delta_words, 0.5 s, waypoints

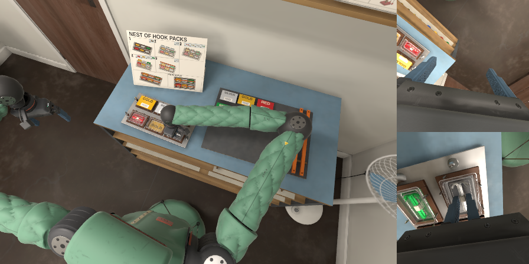R -109 972 389, 0 100 0, -38 0 -93, 16. L -570 709 332, 0 100 0, -98 0 -17, 110. Base. Camera 1000, 2 93 37, 100 -2 0

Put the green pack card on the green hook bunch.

R right 10 up 50 away 10 ccw 1 L right 0 tipaway 0 B500500500
